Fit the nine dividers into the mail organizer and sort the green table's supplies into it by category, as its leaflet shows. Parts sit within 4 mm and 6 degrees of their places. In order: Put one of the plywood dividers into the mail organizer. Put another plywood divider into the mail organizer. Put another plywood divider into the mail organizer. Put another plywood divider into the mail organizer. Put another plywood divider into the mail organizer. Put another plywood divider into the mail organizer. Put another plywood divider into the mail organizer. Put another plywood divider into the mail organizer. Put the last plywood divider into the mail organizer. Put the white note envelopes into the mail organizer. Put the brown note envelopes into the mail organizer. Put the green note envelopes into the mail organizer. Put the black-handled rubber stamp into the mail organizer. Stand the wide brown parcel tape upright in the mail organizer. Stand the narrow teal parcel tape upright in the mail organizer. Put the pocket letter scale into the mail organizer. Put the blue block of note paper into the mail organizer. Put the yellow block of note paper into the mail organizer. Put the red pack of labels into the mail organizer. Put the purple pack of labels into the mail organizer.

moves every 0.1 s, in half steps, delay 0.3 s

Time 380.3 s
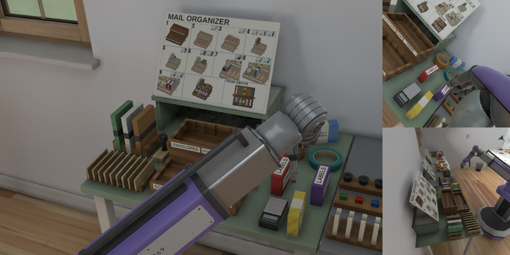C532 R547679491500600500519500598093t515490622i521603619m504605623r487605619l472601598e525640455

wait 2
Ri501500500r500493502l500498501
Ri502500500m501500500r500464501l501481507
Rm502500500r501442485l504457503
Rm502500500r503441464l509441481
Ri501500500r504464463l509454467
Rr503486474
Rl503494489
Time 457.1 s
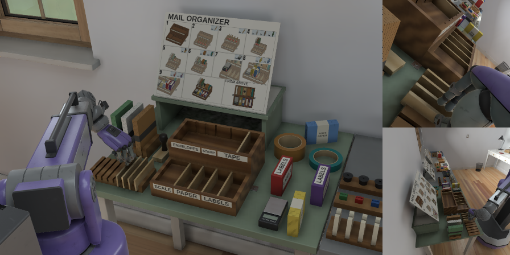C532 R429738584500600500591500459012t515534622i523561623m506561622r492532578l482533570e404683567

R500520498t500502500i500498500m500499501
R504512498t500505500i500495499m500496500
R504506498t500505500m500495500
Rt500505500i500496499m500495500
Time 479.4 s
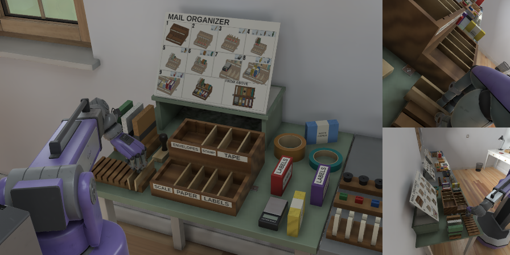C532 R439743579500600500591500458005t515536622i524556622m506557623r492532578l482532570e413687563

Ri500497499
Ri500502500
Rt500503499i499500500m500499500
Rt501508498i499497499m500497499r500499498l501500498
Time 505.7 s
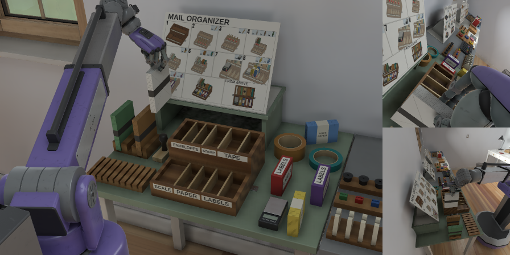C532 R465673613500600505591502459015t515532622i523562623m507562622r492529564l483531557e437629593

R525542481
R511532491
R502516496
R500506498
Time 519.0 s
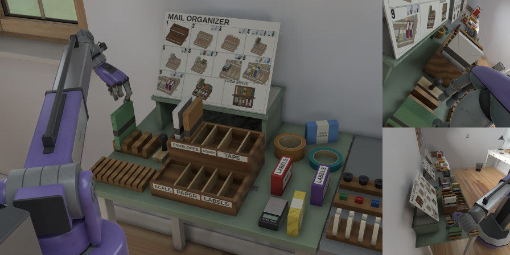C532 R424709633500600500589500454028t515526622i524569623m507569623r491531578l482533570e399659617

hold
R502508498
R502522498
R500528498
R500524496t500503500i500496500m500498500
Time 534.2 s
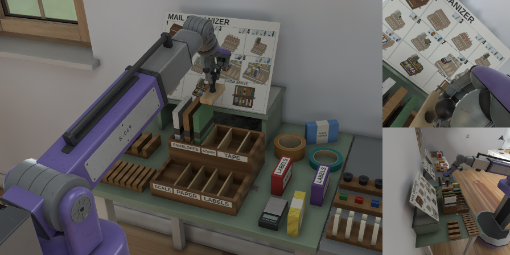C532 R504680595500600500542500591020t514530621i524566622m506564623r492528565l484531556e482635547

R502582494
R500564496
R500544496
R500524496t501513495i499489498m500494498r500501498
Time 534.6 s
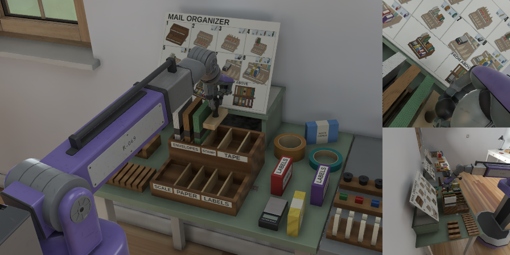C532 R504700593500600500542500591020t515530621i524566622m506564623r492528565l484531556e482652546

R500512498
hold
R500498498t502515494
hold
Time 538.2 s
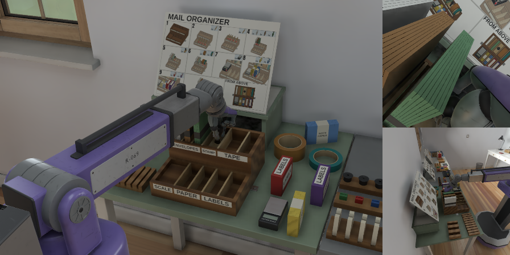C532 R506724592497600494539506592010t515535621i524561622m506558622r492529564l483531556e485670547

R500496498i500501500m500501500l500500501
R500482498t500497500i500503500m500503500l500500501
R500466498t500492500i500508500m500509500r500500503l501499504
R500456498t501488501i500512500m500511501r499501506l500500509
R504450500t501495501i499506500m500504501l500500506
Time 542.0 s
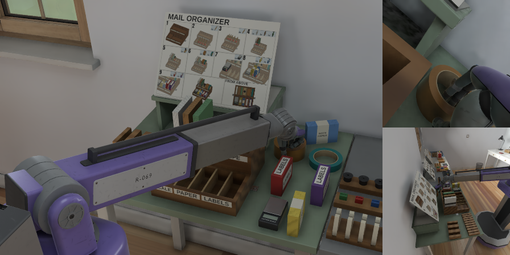C532 R561747596503600506541494591020t515530622i523566623m506564623r492531578l482532571e533694550

Rt500504500i500497500m500502500
Rt500499500i500497500
Ri500496499
Rt500507498i500498500m500496499r500500499
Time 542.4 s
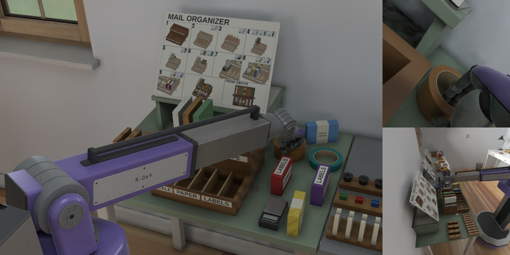C532 R561747596503600506541494591016t515532622i524562623m506563623r492531578l482532571e533694550

Rt501517495i499494499m500492497r500499496l501500497
Rt501515495l502499496
R498494500t502517493i498491497m499491496r500499496
R498478500500500502500t502520492i498489497m499490496r500499496l502499496
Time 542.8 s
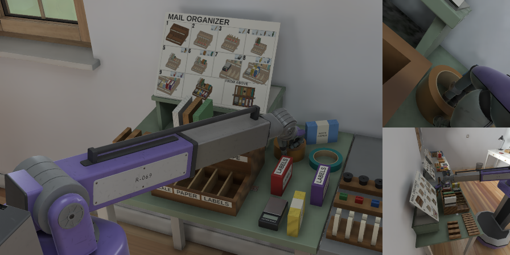C532 R561747596503600506541494591013t515534622i524561623m506562623r492531577l482532570e533694550

R500456498500502504500r500499496l501499496
R500434496497510512500t503521491i499488496m500489495r500499496l501499496
R500422496493518522500t503522490i498487496m499488494r500499496l501500496
R500428494491522528500t504525489i498486496m499486494r500499496l501500497
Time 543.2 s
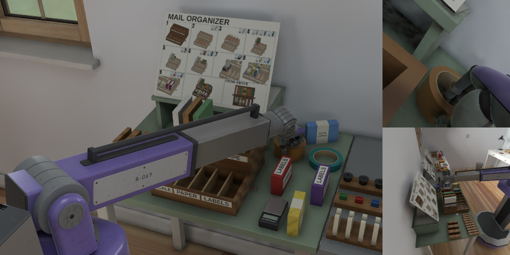C532 R561743596502600505542495591012t515535621i523561623m506561623r492530573l483530564e533690550

R502438494490522530500t504528487i498484495m499485493r500499496l501500497
R500446492490522530500r500499496l500500498
R498448492490522530500t504528486r500500496
R497448488488522529500i497485495l500501499
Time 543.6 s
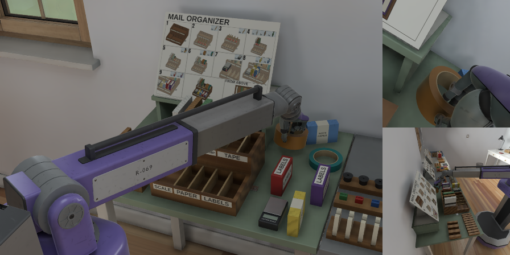C532 R561729595484599500554509584011t515535621i523561622m506561622r492529568l484530560e538675553

R497448488488522529500
R495450486490522530500r499500497
R495452484490522530500
R493454480490522530500
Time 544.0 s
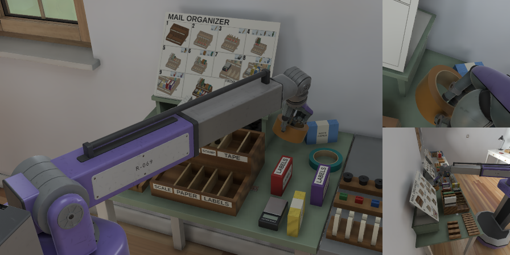C532 R560719593463593497563528572011t515535621i524560622m507561622r493528565l483531557e544664555

R491456479490522530500
R487458479490522530500
R483458479490522530500
R481460477488520529500
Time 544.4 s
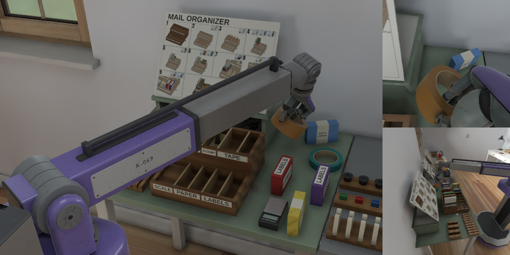C532 R557709589443582499566547558011t515535621i524561622m507561622r492528564l483531557e549656555

R477464475488520531500
R475468477490522532500
R471470476490522530500
R467472478488520529500
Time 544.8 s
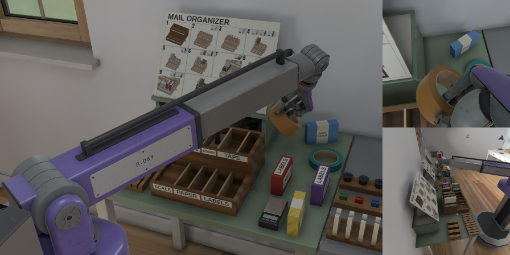C532 R553701585427568503562565544011t515535621i524561622m507561622r492528564l483531557e553651553

R463474482488520531500
R461478484488522531500
R459482488490522530500
R456484492490520530500
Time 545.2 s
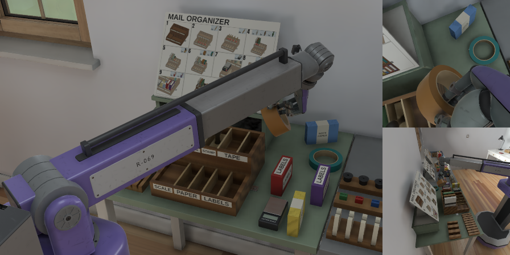C532 R546695581414551511552581528011t515535621i524561622m507561622r492528564l483531557e554649549

R454488496488520529500
R454492500488520529500
R452494505490522532500
R453500512490520530500
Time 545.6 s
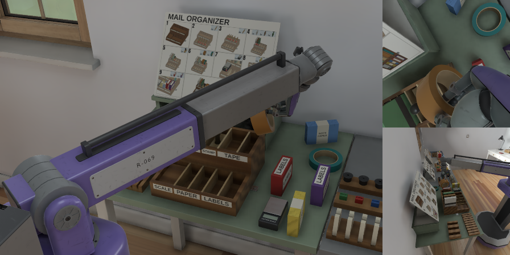C532 R536692580408533522536592514011t515535621i524560622m507561622r492528564l483531557e551651546

R453508514488520529500
R455524518491518526500
R459536518493514520500
R475538513495508512500
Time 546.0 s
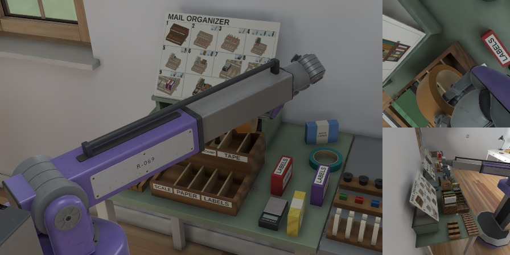C532 R527691582407515535516599502011t515535621i524560622m507561622r492528564l483531557e547657546

R490530503
R498518500
R498506498500500500500
hold
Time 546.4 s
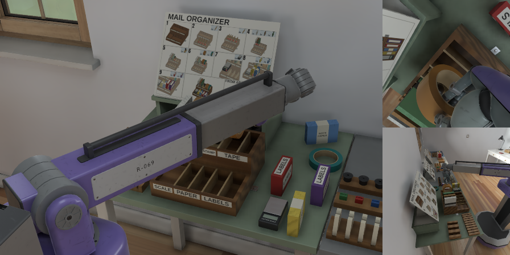C532 R521699586409507541506600497011t515535621i524560622m507561622r492528564l483531557e543666547

hold
hold
R500510498500502502500
R500522498
R500530496
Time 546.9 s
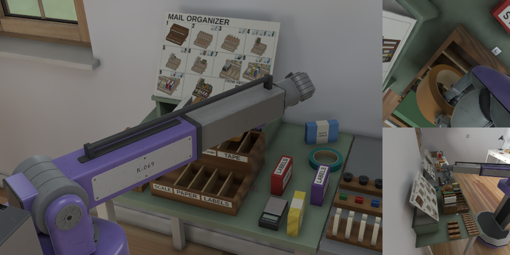C532 R521700586409507541506600497011t515535621i524560622m507561622r492528564l483531557e543667547

R498530496
R498530498
R498530498500500502500
R500526498
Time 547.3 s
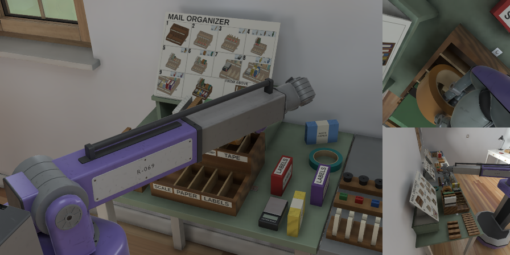C532 R521705585409506542505600497011t515535621i524560622m507561622r492528564l483531557e543673547

R500520498
R500512498
R498504498t504521491i498488497m499489495
Rt501507498i499496499m500496499r500500499l501500500
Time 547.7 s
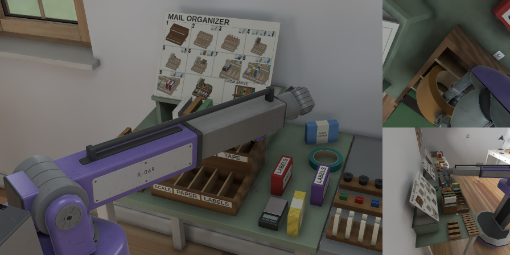C532 R521712585409505542504600497011t515535621i524560622m507561622r492528564l483531557e544678547

Rt499500500i500501500m500501500r500500501l501500500
Rt500500499r499500500l500500501
Rt500500499i500501500r500500499l500500501
Rt500500499i500501500m500501500r500500499
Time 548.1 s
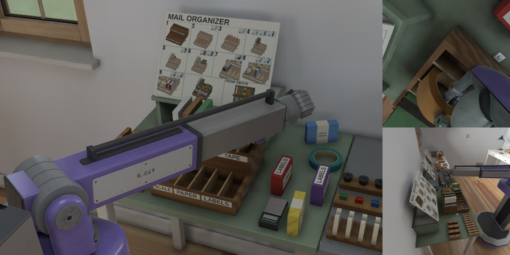C532 R521713585409505542504600497013t515533622i523561623m507561623r492528564l483531557e544679547

Rt500498500i500504500m500503500
Rt500494500i501510500m500505499r500500503l500500503
Rt500495501i500507500m500504500l500500505
Ri500502499m500502500r499502507l500501509
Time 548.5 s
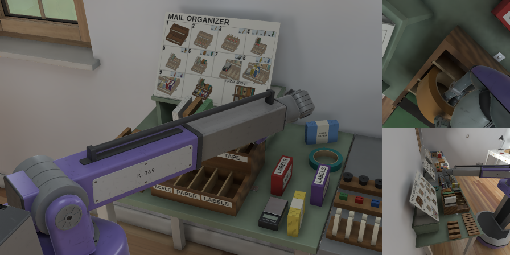C532 R521713585409505542504600497017t515532621i524564623m507564623r492528565l482531557e544679547

Ri500497499r500501506l500501506
Rr500501504
Rr500501503l500501502
Rr500501503l500501502
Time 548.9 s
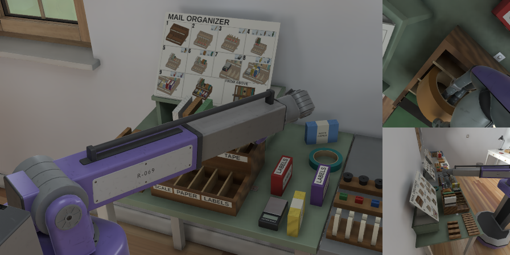C532 R521713585409505542504600497026t515527622i524569623m507568623r492530572l482531564e544679547

Rr500501503l500501502
Rr499501503l500501504
Rl500500504
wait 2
R517498491
R535498484500500498500
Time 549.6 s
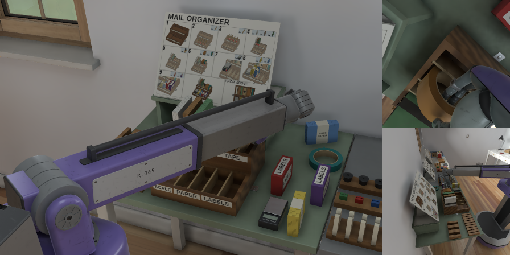C532 R521713585409505542504600497026t515527622i524567623m507568623r491531578l482532570e544679547

R551494481500500496500
R555490481502496492500t500499500i500502500m500501500
R559484487503490482500
R556478497503486472500
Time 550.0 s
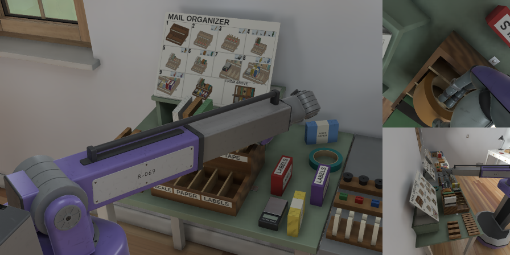C532 R527713583409506542505600497026t515527622i524567623m507568623r491531579l482532570e549678545

R548478505504484466500
R542484506504484462500
R540488506506484462500
R540490506506482462500
